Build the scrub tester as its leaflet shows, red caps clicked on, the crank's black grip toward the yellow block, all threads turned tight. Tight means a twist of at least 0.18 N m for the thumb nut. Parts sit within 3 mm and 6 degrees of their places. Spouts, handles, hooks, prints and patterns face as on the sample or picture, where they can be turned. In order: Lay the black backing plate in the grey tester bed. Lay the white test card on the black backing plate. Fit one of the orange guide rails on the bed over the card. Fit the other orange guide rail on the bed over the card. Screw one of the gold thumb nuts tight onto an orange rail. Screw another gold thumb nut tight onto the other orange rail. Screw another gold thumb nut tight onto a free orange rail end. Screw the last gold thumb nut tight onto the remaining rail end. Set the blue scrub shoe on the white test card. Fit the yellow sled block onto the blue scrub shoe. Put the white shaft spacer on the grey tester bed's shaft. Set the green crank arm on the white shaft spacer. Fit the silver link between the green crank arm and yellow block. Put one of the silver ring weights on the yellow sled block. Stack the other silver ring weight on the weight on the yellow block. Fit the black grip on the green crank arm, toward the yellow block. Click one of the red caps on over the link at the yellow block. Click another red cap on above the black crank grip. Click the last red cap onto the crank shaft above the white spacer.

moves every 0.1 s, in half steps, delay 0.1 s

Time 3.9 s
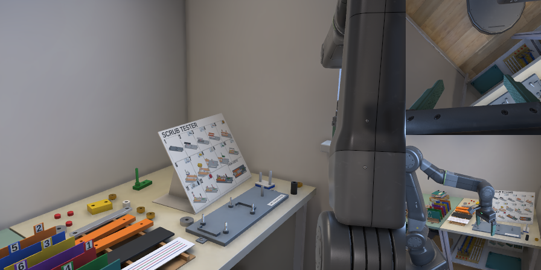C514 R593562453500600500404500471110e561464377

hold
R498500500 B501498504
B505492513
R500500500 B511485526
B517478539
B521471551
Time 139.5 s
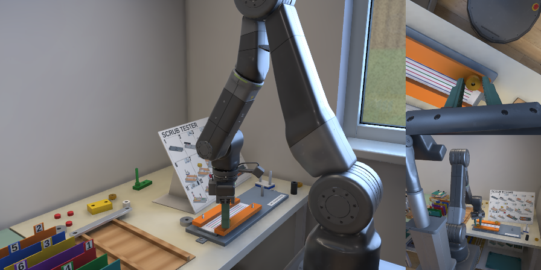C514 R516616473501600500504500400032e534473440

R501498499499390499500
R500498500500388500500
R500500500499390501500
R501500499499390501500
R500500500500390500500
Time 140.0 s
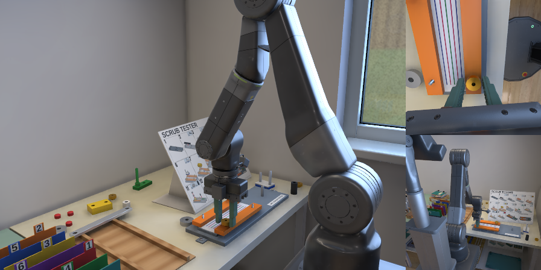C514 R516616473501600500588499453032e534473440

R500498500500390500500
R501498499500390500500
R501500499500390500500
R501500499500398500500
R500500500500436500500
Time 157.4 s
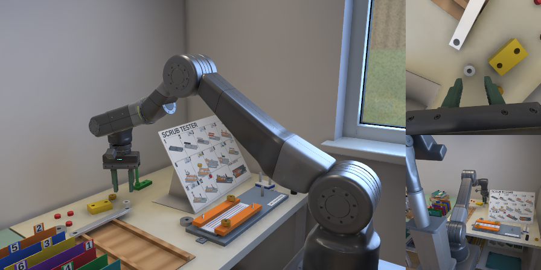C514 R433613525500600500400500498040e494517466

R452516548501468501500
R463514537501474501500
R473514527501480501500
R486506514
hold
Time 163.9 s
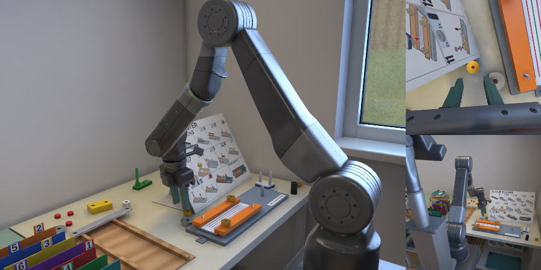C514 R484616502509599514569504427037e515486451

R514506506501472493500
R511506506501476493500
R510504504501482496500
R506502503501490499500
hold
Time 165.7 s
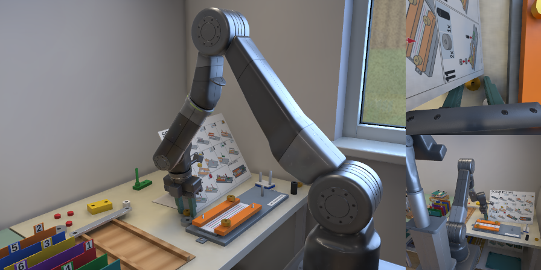C514 R488625506511598517584500445037e512491456

hold
hold
hold
R499482496
R497464492
R496446484500502500500
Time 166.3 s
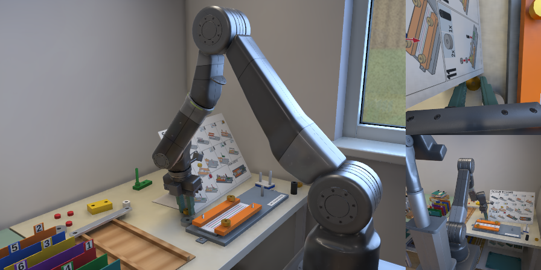C514 R488623505511598517584500445024e513490455

R500438475500504500500
R520446455500506500500
R541462436500506500500
R552480431500506500500
R550496436
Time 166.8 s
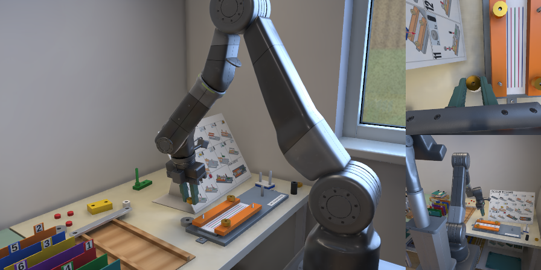C514 R493610494512598517581501442024e522480445

R540508452499504499500
R527512468
R514508483
hold
hold
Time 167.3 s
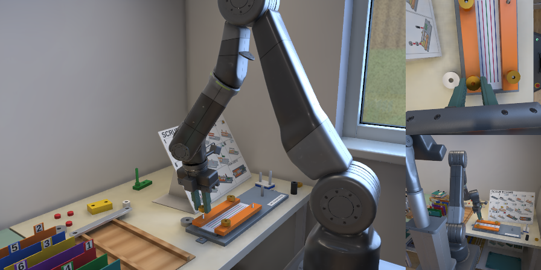C514 R500612484513598516580500440024e526476439

hold
hold
hold
R501500501
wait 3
R501502499
R500506497
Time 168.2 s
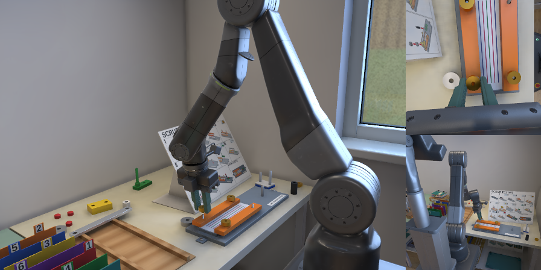C514 R500612485513598516580500440024e525476440

R501508499
R501506499
R501506499
R501506499
R501510499
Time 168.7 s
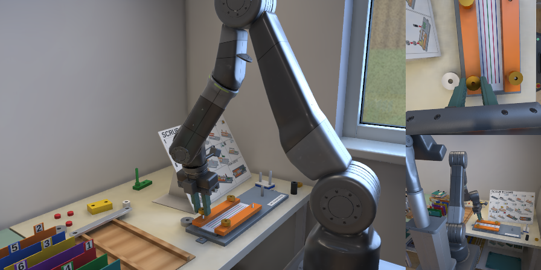C514 R500614485513598516580500440024e524477440

R501512499
hold
hold
R501502499500502500510
R501502499500502500509
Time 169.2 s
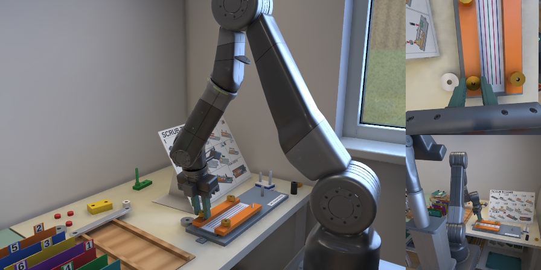C514 R500616485513598516580500440024e522478441

hold
hold
hold
R503500500
R503498500499500501500
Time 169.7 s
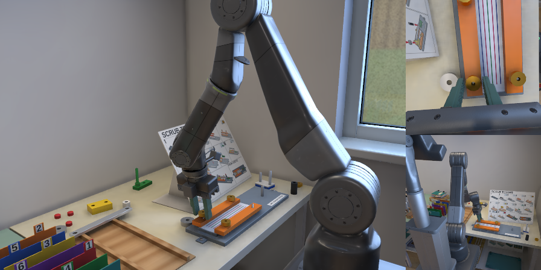C514 R500616484513598516579500439033e522479441

R501498499496500504500
R501498499492500508500
R501498499486500511500
R500496500483500514500
R500496500483500514500
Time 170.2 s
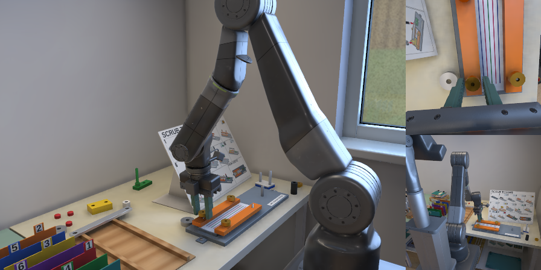C514 R500616484506599508579500439033e524478443

R501498499487500510500
R501498499493500504500
hold
hold
R501500499500500500488
hold
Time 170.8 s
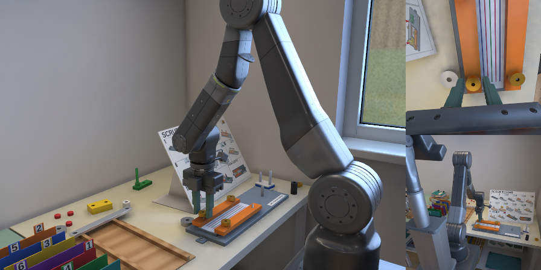C514 R500616484500600500579500439033e527477445

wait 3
R501498499500500500495
hold
hold
R501498499500544500500
R501498499500590500500
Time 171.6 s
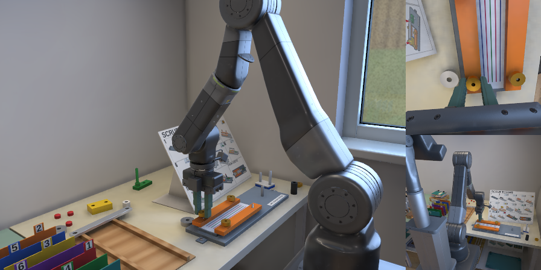C514 R500616485500600500577500436025e527477445

R501498499500606500500
R501500499500606500500
R501500499500608500500
R501500499500608500500
R501500499500608500500
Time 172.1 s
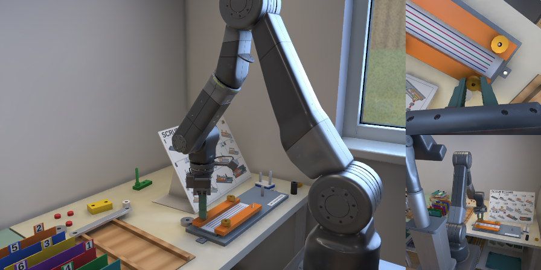C514 R500616484500600500488500401024e527477446

R501500499500608500500
R501500499500608500500
R501500499500606500500
R501500499500606500500
R501500499500608500500
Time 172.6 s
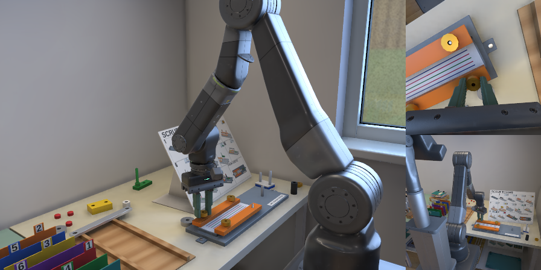C514 R500616484500600500409500458024e527478446

R501500499500608500500
R501500499500608500500
R501500499500608500500
R501500499500608500500
R501500499500608500500
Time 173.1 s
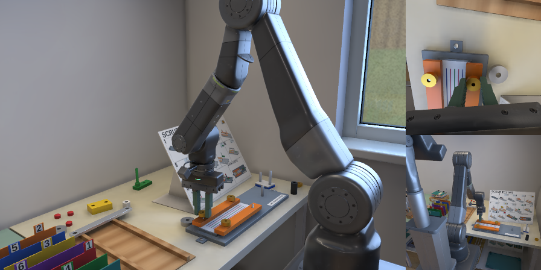C514 R500616484500600500417500555024e527478446

R501500499500608500500
R501500499500606500500
R501500499500606500500
R501500499500608500500
R501500499500600500500
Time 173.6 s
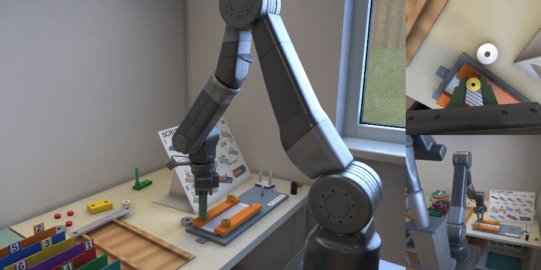C514 R500616484500600500503500600024e527478446

R501500499500562500500
R501500499500522500500
R501500499500504500500
hold
R501500499500500500510
R501500499500500500508
hold
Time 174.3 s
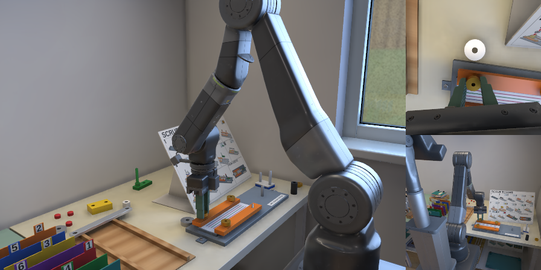C514 R500616485500600500540500592024e527478446

hold
hold
hold
R501498499500492500500
R501498499500454500500
R500498500501412501500
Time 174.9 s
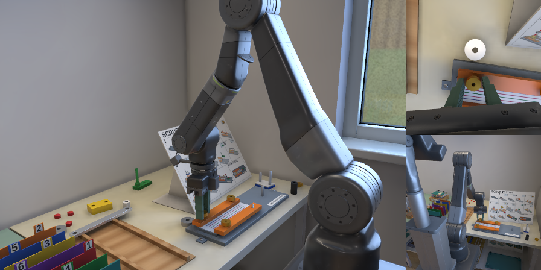C514 R500616484500600500538500593032e527478446

R500498500501394501500
R501498499500390500500
R503498500500390500500
R503498500500390500500
R501500499500390500500
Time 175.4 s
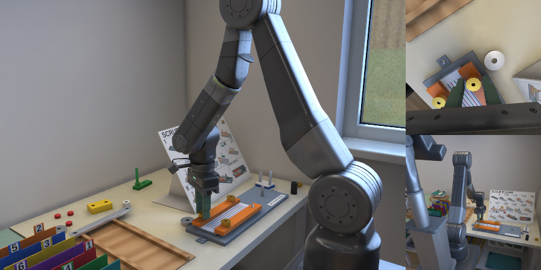C514 R500616485500600500447500585032e527477446

R501500499500390500500
R501498499500390500500
R501498499500390500500
R501500499500390500500
R501500499500390500500
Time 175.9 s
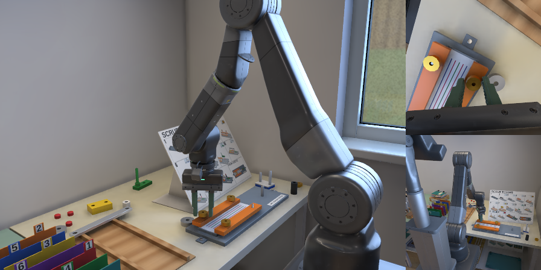C514 R500616485500600500400500498032e527477446

R500498500500390500500
R500498500501390501500
R501498499501390501500
R501498499500390500500
R501500499501390499500
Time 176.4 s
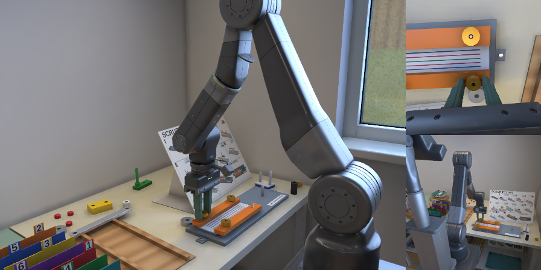C514 R500616485499600500452500413032e527477446

R501500499500390500500
R501498499500390500500
R503498500500390500500
R501500499501388501500
R501500499501390501500
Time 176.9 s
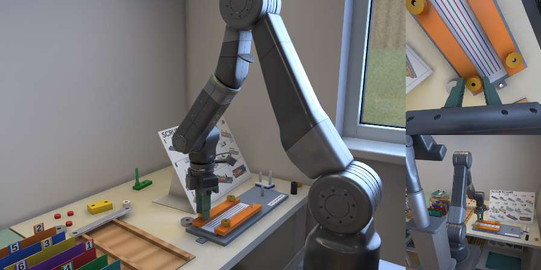C514 R500616485500600500551500414032e527478446

R501498499500390500500
R501498499500390500500
R501500499500390500500
R501500499500390500500
R500498500501390501500
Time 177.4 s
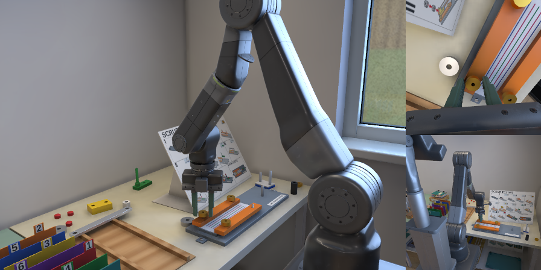C514 R500616484500600500600500501032e527478446

R500498500501398501500
R501498499500436500500
R501500499500476500500
hold
R501498499500502500489
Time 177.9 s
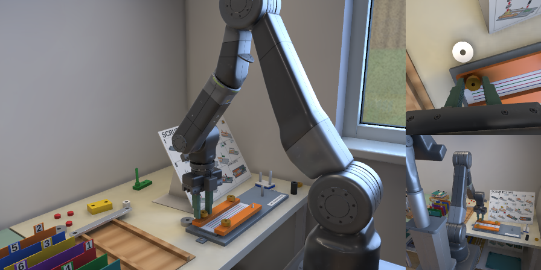C514 R500616485500600500575500566032e527478446

R501498499500502500500
hold
hold
hold
hold
R501500499500500500493
R501500499500500500504
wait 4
R501500499500546500500
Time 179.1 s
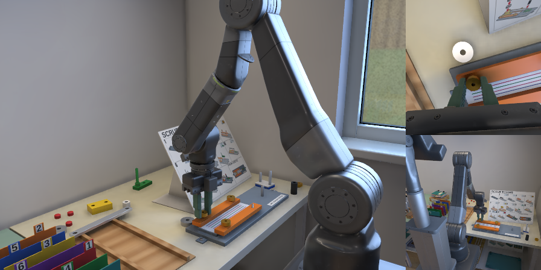C514 R500616485500600500576500565026e527478446

R501500499500592500500
R501500499500608500500
R501500499500610500500
R501500499500610500500
R501500499500610500500
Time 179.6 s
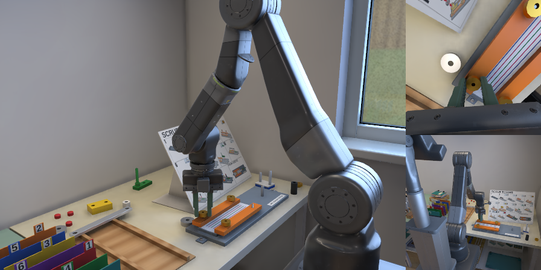C514 R500616485500600500600500496026e527478446

R501500499500610500500
R501500499500610500500
R501500499500610500500
R501500499500612500500
R501500499500612500500
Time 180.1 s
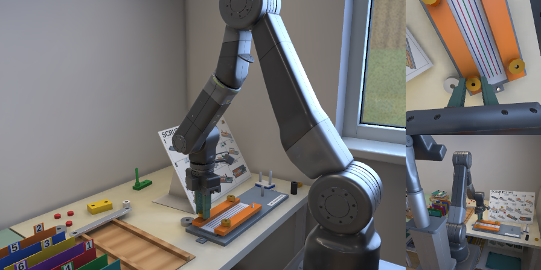C514 R500616485500600500547500412026e527478446

R501500499500610500500
R501500499500610500500
R501500499500610500500
R501500499499610501500
R501500499499610501500
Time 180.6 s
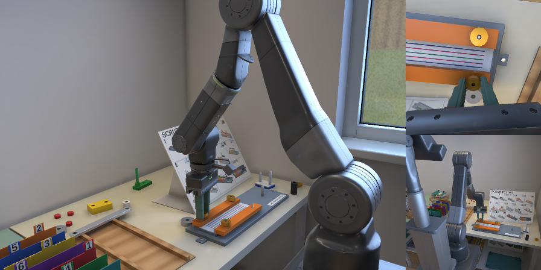C514 R500616484500600500447500415026e527478446

R501500499500610500500
R501500499500610500500
R501500499500610500500
R501500499500610500500
R501500499500610500500
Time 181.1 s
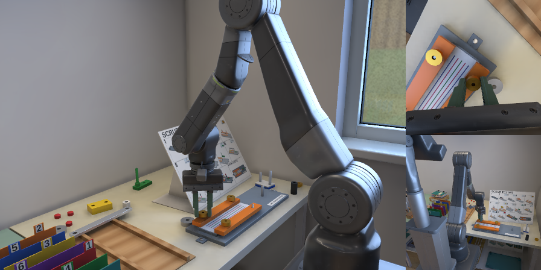C514 R500616484500600500400500503026e527478446

R501500499500612500500
R501500499500612500500
R501500499500610500500
R501500499500610500500
R501500499500610500500
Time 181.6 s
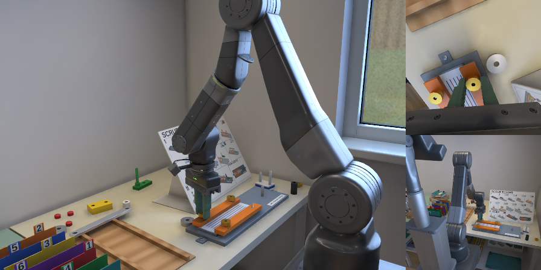C514 R500616484500600500452500588026e527478446

R501500499500610500500
R501500499500602500500
R501500499500564500500
R501500499500524500500
hold
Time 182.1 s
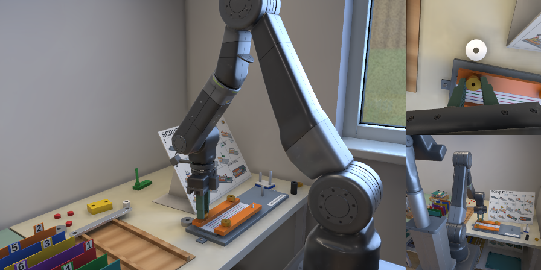C514 R500616485500600500538500592026e527478446

hold
R501500499500498500510
R501500499500500500506
R501500499500500500500
hold
R501498499500492500500
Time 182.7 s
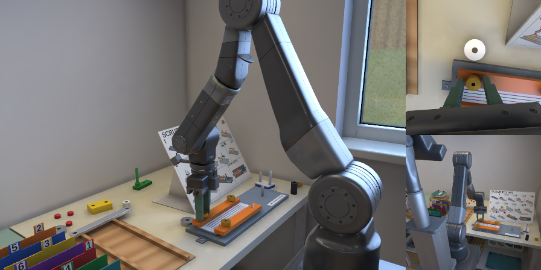C514 R500616484500600500540500592036e527478446

R501498499500454500500
R500498500501412501500
R500498500501394501500
R501498499500390500500
R501500499500390500500
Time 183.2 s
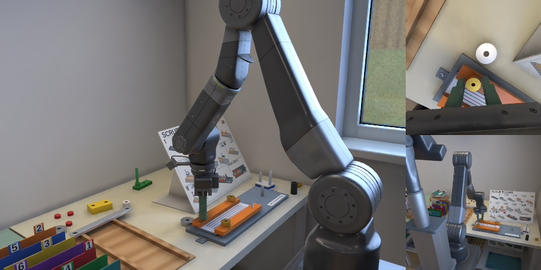C514 R500616485500600500487500599032e527478446

R503500500500390500500
R503498500500390500500
R501498499500390500500
R501500499500390500500
R501500499500390500500
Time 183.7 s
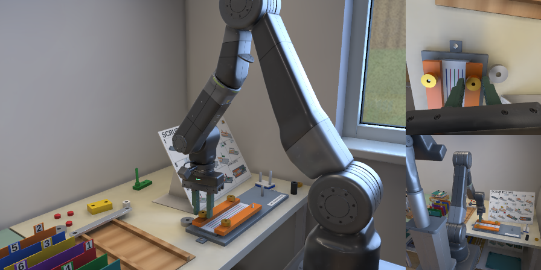C514 R500616485500600500408500538032e527478446

R501498499500390500500
R501498499500390500500
R500498500500390500500
R500500500500390500500
R501500499501390501500
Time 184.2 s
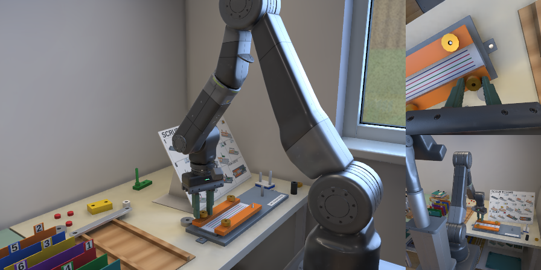C514 R500616485500600500420500440032e527478446

R501498499501390501500
R501498499500388500500
R501500499500388500500
R501500499500390500500
R501498499500390500500
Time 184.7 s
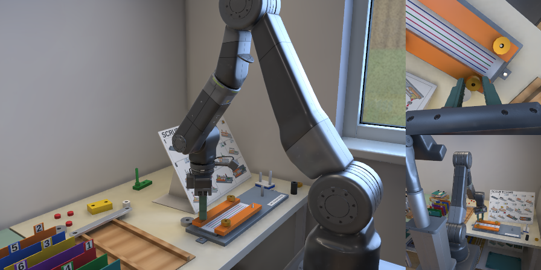C514 R500616484500600500513500401032e527478446

R501498499501390501500
R501498499501390501500
R503498500500390500500
R500500500500390500500
R500500500501390501500
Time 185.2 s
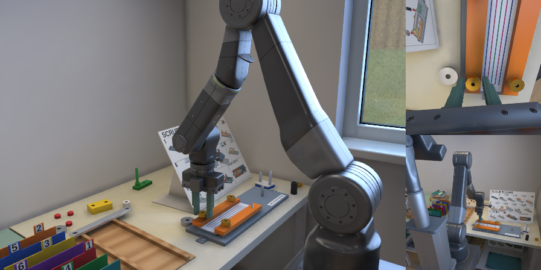C514 R500616484500600499592500461032e527478446

R501498499501390501500
R501498499500390500500
R501500499500398500500
R501500499501436501500
hold
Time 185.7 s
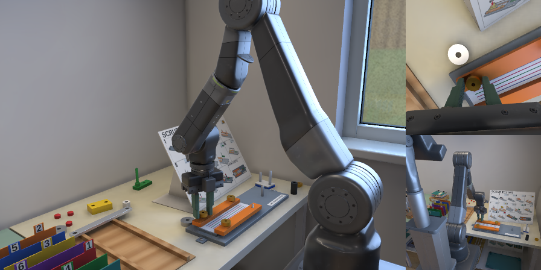C514 R500616485500600500582500558032e527478446

R501498499500496500500
R501498499500500500490
hold
hold
hold
hold
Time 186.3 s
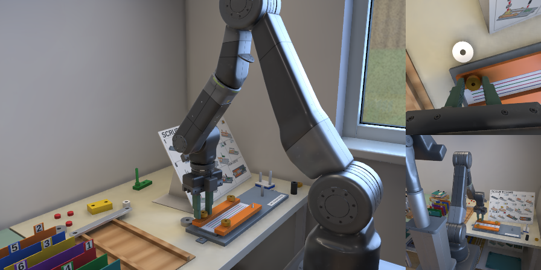C514 R500616484499600500576500565030e527478446

R501500499500500500495
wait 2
R501500499500546500500
R501500499500592500500
R501500499500608500500
R501500499499610499500
